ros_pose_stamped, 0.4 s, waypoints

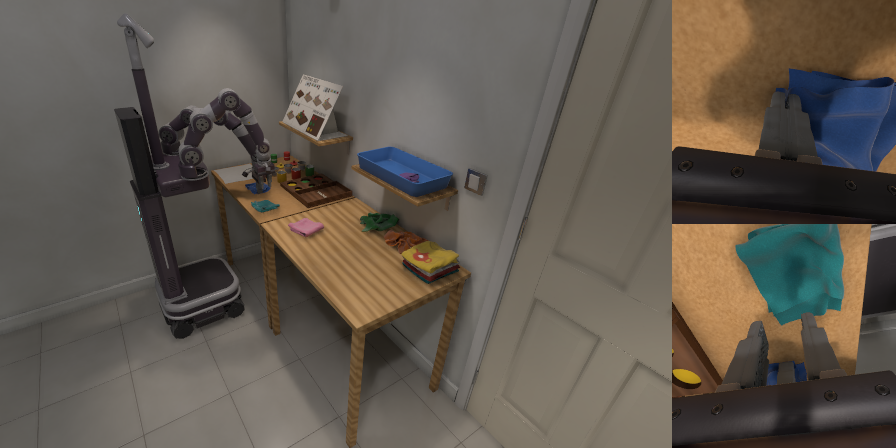R 401 -239 117, 1 7 -100, -100 1 -1, 34. L 427 -82 14, -1 6 -100, 1 100 6, 2. Base. Camera -320 -1964 951, 49 71 -50, 83 -56 2
right_pose: {position: {x: 0.4010, y: -0.2395, z: 0.1173}, orientation: {x: -0.702, y: 0.711, z: 0.021, w: 0.030}}
right_gripper: {position: 0.0341}
left_pose: {position: {x: 0.4267, y: -0.0821, z: 0.0144}, orientation: {x: -0.007, y: -1.000, z: -0.031, w: 0.003}}
left_gripper: {position: 0.0019}
base: {forward: 0.0000, left: 0.0000, turn_left: 0.000}

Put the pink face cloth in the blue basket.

right_pose: {position: {x: 0.4010, y: -0.2397, z: 0.1173}, orientation: {x: -0.702, y: 0.711, z: 0.022, w: 0.030}}
left_pose: {position: {x: 0.4291, y: -0.0624, z: 0.0520}, orientation: {x: -0.009, y: -1.000, z: -0.002, w: 0.002}}
left_gripper: {position: 0.0020}
